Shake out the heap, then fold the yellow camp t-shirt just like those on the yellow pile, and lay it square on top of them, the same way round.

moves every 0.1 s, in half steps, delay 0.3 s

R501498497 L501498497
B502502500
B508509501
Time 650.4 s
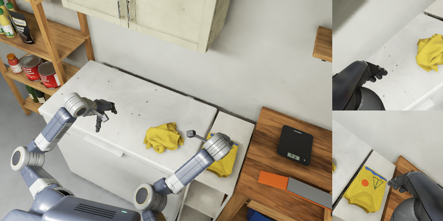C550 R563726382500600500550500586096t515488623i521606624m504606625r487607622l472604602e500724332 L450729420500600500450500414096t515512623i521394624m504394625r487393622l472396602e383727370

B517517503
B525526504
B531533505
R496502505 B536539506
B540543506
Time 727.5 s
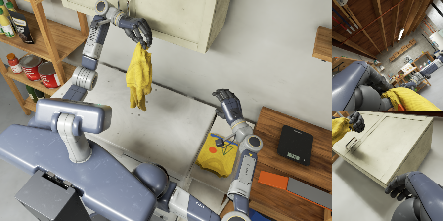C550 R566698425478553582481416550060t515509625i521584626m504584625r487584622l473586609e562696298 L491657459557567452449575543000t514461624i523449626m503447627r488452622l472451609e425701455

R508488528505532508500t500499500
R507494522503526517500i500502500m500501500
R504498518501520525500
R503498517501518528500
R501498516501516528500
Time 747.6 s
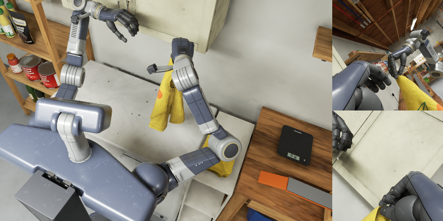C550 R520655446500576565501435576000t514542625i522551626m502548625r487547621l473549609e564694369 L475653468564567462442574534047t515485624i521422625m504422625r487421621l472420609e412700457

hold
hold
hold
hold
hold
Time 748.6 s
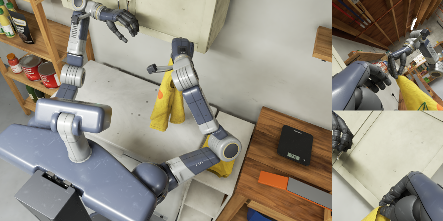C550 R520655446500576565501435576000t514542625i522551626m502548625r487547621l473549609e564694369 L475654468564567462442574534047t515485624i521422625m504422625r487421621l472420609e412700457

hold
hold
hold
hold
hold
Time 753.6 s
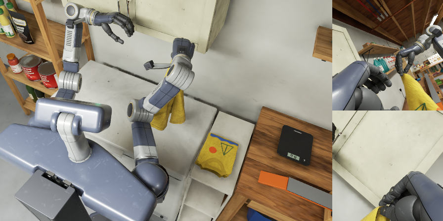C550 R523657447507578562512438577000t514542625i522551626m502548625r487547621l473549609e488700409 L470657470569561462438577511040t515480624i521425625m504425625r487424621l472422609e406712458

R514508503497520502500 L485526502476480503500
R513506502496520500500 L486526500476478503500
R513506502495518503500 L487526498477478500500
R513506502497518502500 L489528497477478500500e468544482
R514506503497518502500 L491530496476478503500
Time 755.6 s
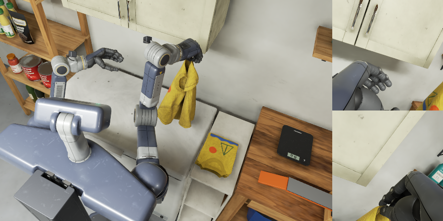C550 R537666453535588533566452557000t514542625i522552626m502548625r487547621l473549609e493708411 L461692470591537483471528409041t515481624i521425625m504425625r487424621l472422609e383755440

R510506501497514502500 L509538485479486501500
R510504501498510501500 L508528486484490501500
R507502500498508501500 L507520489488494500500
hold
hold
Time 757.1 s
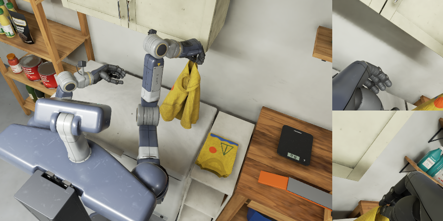C550 R541668455538590522578456545000t515542625i522552626m502547625r487547621l473549609e495707411 L464708465594534490489501401041t515481624i521425625m504425625r487424621l472422609e384763433

hold
hold
hold
hold
hold
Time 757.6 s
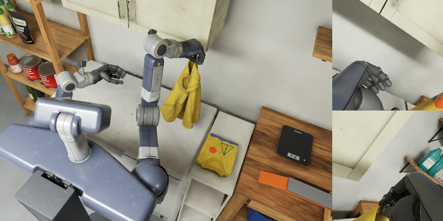C550 R541668455538590522578456545000t515542625i522552626m502547625r487547621l473549609e495707411 L464708466594534490489501401041t515481624i521425625m504425625r487424621l472422609e384763433

hold
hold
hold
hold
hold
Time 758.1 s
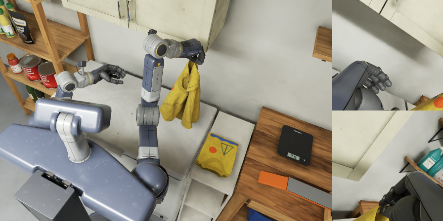C550 R541668455538590522578456545000t515542625i522552626m502547625r487547621l473549609e495707411 L464708466594534490489501401041t515481624i521425625m504425625r487424621l472422609e384763433

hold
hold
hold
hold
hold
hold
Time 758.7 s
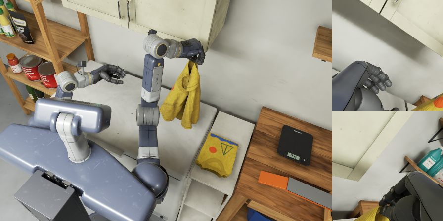C550 R541668455538590522578456545000t515542625i522552626m502547625r487547621l473549609e495707411 L464708466594534490489501401041t515481624i521425625m504425625r487424621l472422609e384763433

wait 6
R500498488500504500500 L492500498506500506500
R497496480502506499500e493502500 L478504499512502511500
R494494471502510499500e480504498 L468506501519506516500
R491494463502514499500e470502497 L460508504524508520500
R490496461499514498500e467500497 L455510504525508522500
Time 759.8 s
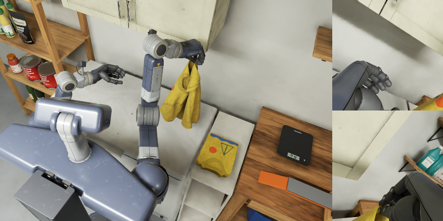C550 R541668454539590521578456544000t515542625i522552626m502547625r487547621l473549609e495707411 L463708466593537491489503401041t515481624i521425625m504425625r487424621l472422609e384763433

R493498462499514498500e469504496 L457512503527508521500
R493496462502514499500e469498496 L462514500527508521500
R490496461502514499500e468502494 L466514498525508522500
R488498462499514498500e465502493 L467514497526508524500e479500482
R488498462499514498500e464500492 L468514498525508522500e483502480
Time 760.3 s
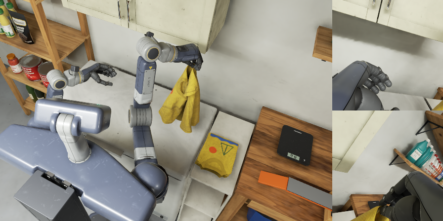C550 R539667445542589517582454534000t515542625i522552626m502547625r487547621l473549609e487708410 L451712468583555495479523405041t515481624i521425625m504425625r487424621l472422609e377763430

R486498462502516499500e466502491 L472516496524510523500e485500483
R484500463502516499500e466504491 L474518495520512525500e482496494
R483500466499514498500e465498489 L476516496514516527500
R483500466499514498500e464500487 L477516498510518527500
R482500464500514500500e465504486 L477516498508518528500
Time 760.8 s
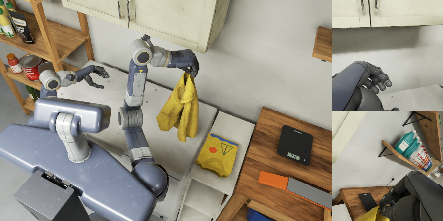C550 R535667435545588512586453521000t515542625i522552626m502547625r487547621l473549609e478708408 L442717468569572504465539415041t515481624i521425625m504425625r487424621l472422609e372763425

R482502464500514500500e468502487 L478518495508518528500
R482502464499514498500e464502484 L480518494508518528500
R481502462501514497500e463502483 L482520494508518528500
R480504463501514497500e465506482 L482522494506518529500
R481506465499514498500e472506485 L484520493506518529500
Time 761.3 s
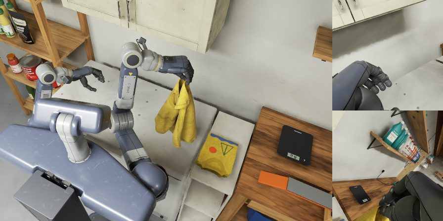C550 R530668426547588506587452510000t515542625i522552626m502547625r487547621l473549609e468708404 L434723468549587501442534426041t515481624i521425625m504425625r487424621l472422609e366758428

R482506464500514500500e478508488 L486520492509520530500e476472508
R481506462500514500500e477506486 L489522493508520528500e468468501
R482504464499512498500e473506484 L492522491507516526500e475472501
R485504469499510498500e481506488 L492518491507514522500e478474499
R490504476500508500500e492508495 L495512492505510516500e479478497
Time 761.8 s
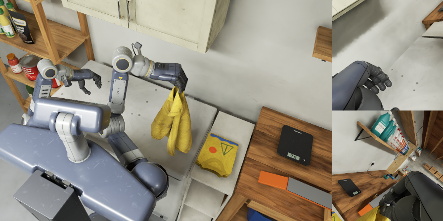C550 R525669417549587500587451499000t515542625i522552626m502547625r487547621l473549609e459710400 L428730467523597501422520441041t515481624i521425625m504425625r487424621l472422609e362751429

R492502484500506500500e499506498 L499508494505506511500e483480496
R496500490500504500500 L501504494501504506500
L501500497
hold
hold
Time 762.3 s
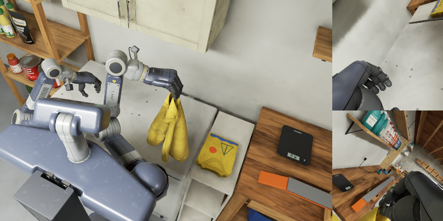C550 R521670411550586495586450492000t515542625i522552626m502547625r487547621l473549609e455712397 L426734466507600504414508450041t515481624i521425625m504425625r487424621l472422609e355744429

hold
R502500496
L502498496
L505498497
hold
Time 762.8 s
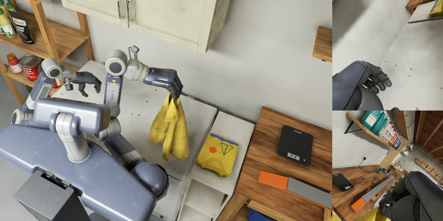C550 R521670411550587495586450492000t515542625i522552626m502547625r487547621l473549609e455712397 L426734466507600504414508450041t515481624i521425625m504425625r487424621l472422609e355744429

hold
hold
hold
hold
hold
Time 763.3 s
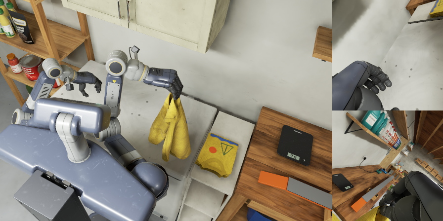C550 R521670411550587495586450492000t515542625i522552626m502547625r487547621l473549609e455712397 L427734466507600504414508450041t515481624i521425625m504425625r487424621l472422609e355744429

hold
hold
hold
R497506511
R495516529500498500500
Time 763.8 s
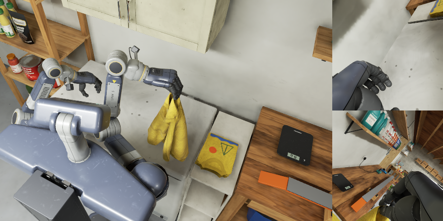C550 R521670411550587495586450492000t515542625i522552626m502547625r487547621l473549609e455712397 L426734466507600504414508450041t515481624i521425625m504425625r487424621l472422609e355744429

R494526546e486512490
R489532558500496500500e483508487
R487536562e494516494
R490540563503496501500
R491542562503494501500
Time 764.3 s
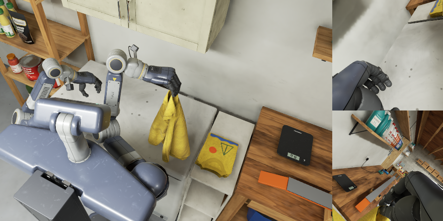C550 R520675419550587496586450493000t515542625i522552626m502547625r487547621l473549609e454714396 L427734466507600504414508450041t515481624i521425625m504425625r487424621l472422609e355744429

R490542560501494502500
R490544556501492502500
R489546554501488502500
R489548554501484502500
R492548555501484502500e499522494
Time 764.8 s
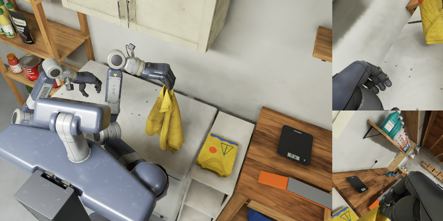C550 R516686437550587498587450497000t515542625i522552626m502547625r487547621l473549609e455719396 L427734466507600504414508450041t515481624i521425625m504425625r487424621l472422609e355744429

R493550554501484502500e496518493
R492552552499482503500
R491554550499482503500
R491554550501484502500
R492554547501484502500
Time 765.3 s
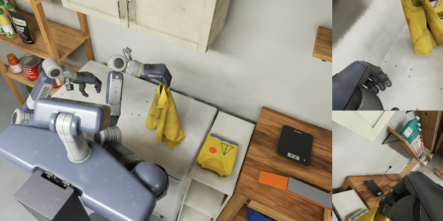C550 R514700454548587506587452510000t515542625i522552626m502547625r487547621l473549609e455725395 L426734466507600504414508450041t515481624i521425625m504425625r487424621l472422609e355744429

R494554546501482502500
R494556546499478503500
R494556546498474504500
R494556546499472506500
R492558545500472504500
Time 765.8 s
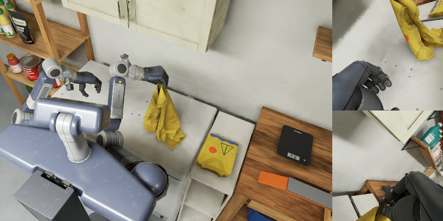C550 R511716469545588513585453524000t514542625i522551626m502547625r487547621l473549609e456732394 L426734466507600504414508450041t515481624i521425625m504425625r487424621l472422609e355744429

R494560544499472503500
R495558541498472504500
R494556539499472506500
R494554539500472504500
R496552535498474504500
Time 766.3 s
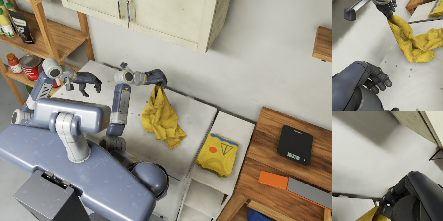C550 R509733483537590522577457547000t514542625i522551626m502548625r487547621l473549609e459739393 L426734466507600504414508450041t515481624i521425625m504425625r487424621l472422609e355744429

R497550533497474502500
R496548531498472504500
R496548531498472504500
R497546530497474502500e510502505
R498546527495474503500
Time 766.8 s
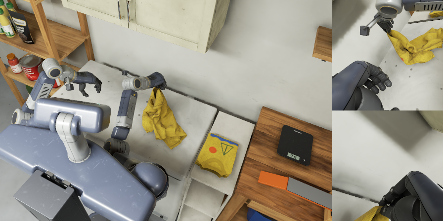C550 R506748494528592527564461566000t514542625i522551626m502548625r487547621l473549609e462745392 L426734466507600504414508450041t515481624i521425625m504425625r487424621l472422609e355744429

R497542525496472505500
R499542524498472504500
R498536520497476502500
R501530516497480502500
R500520512499484503500
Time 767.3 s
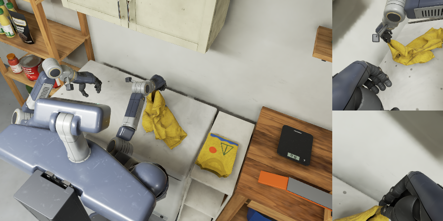C550 R505761503517594529546466582000t513542624i522551626m502548625r487547621l473549609e466746393 L426734466507600504414508450041t515481624i521425625m504425625r487424621l472422609e355744429

R499514506499488503500
R498506501
hold
hold
hold
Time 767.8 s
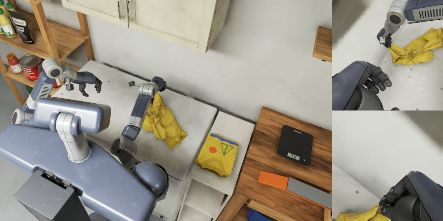C550 R504768507510595529533469589000t513542624i522551626m502549625r487547621l473549609e470747395 L426734466507600504414508450041t515481624i521425625m504425625r487424621l472422609e355744429

hold
R513498490500496500500
R527496483500490500500
R541494475500484500500
R549494469500482500500
R553494467500480500500
R553492467500480500500
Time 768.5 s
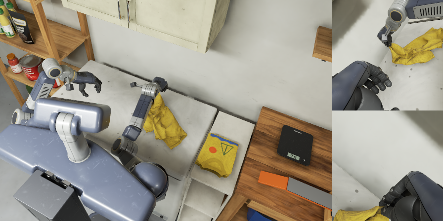C550 R507768505509595530530469590000t513542624i522551626m502549625r487547621l473549609e471748395 L426734466507600504414508450041t515481624i521425625m504425625r487424621l472422609e355744429

R554492469500480500500e529502508
R554492469500478500500e531498512
R553492467500478500500
R553492467500480500500
R550494471500482500500
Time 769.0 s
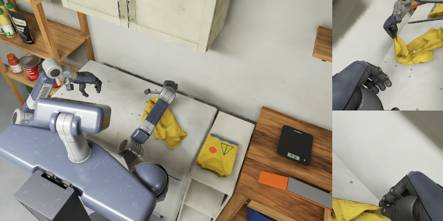C550 R521766498504595531513469594000t513542624i522551626m502549625r487547621l473549609e478751396 L427734466507600504414508450041t515481624i521425625m504425625r487424621l472422609e355744429

R541494475500484500500
R531494481500488500500
R522496486500492500500
R511498491
hold
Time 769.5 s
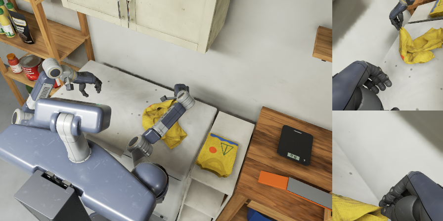C550 R534765490499595531495469595000t513542624i522551626m502549625r487547621l473549609e488750399 L427734466507600504414508450041t515481624i521425625m504425625r487424621l472422609e355744429

hold
hold
hold
hold
hold
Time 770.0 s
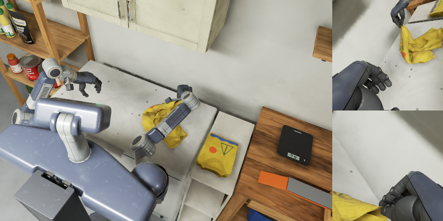C550 R537764488497595531492469595000t513542624i522551626m502549625r487547621l473549609e490750399 L426734466507600504414508450041t515481624i521425625m504425625r487424621l472422609e355744429

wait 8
Re511508495
Re528522488
Re536530482
Re539528483
Re539524483
Re541522482
Re541520482
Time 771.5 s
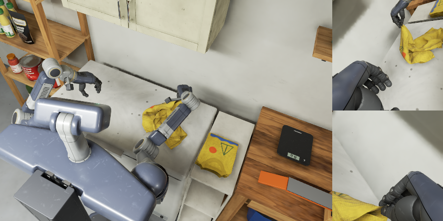C550 R536764488498595531492469595000t513542624i522551626m502549625r487547621l473549609e495754397 L426734466507600504414508450041t515481624i521425625m504425625r487424621l472422609e355744429

Re541516482
Re535512485
hold
hold
hold
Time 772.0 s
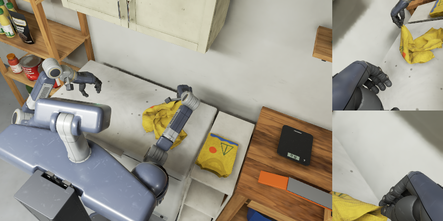C550 R536764488498595531492469595000t513542624i522551626m502549625r487547621l473549609e506760392 L426734466507600504414508450041t515481624i521425625m504425625r487424621l472422609e355744429

hold
hold
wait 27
L520504495t500499500i500502500m500502500r500502500l500503500
L542512492501498502500t500498500m500501500
L566520489499494503500t500492499i500504499m500502500
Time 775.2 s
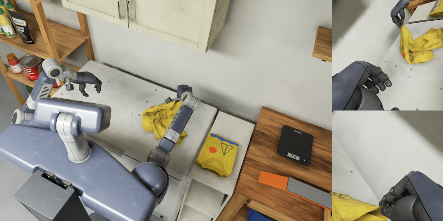C550 R537764488498595531492469595000t513542624i522551626m502549625r487547621l473549609e508761391 L426734466507600504414508450041t515481624i521425625m504425625r487424621l472422609e355744429

L580528488498494501500t500498500i500501500m500500501
L584534488499494503500t500493500i500504500m500502500
L582538489499494503500t500503501i500498501m500501500e542498533
L580538488498494501500
L575542488498494501500
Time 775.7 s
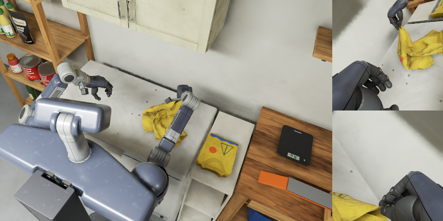C550 R537765488498595531492469595000t513542624i522551626m502549625r487547621l473549609e508761391 L442740464506600503415506447034t515476624i521428625m504426625r487426621l472425609e361744435

L573546488499494503500
L569548490499492503500
L566550489499494503500
L564550489498494501500
L559552489498494501500e542512507
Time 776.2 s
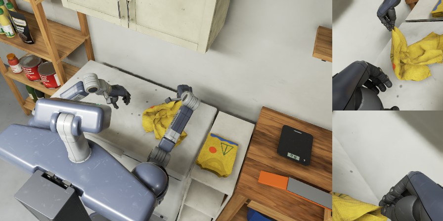C550 R537764488498595531492469595000t513542624i522551626m502549625r487547621l473549609e508761391 L463752462502600502419503442037t515479624i521427626m504427625r487426621l472425609e374745442

L557554490501494502500
L555556490501494502500
L550558490500492500500
L549564491500492500500
L544568491500492500500e531522490
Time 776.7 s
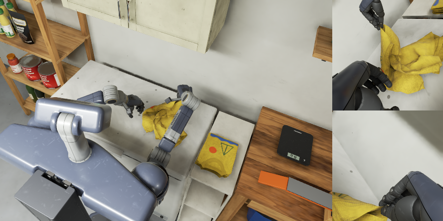C550 R537764488498595531492469595000t513542624i522551626m502549625r487547621l473549609e508761391 L480767459500600501422500437037t515479624i521427626m504427625r487426621l472425609e387749445

L535564492500492500500e526520489
L529556494502492499500e520520487
L522544493502494499500
L514530496
L505516497500498500500
